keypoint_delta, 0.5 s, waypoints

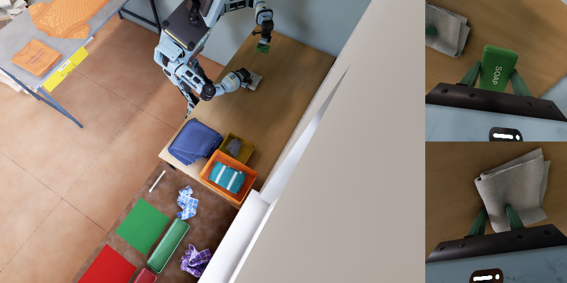R 227 1703 1200, 24 94 23, 51 -33 80, 42. L 335 1544 1425, 0 100 0, 35 0 94, 63. Base. Camera 1725, -3 92 39, 100 3 0

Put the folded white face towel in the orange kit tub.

R499503499510496513500497499 L500500500497500491504500509 B500500500
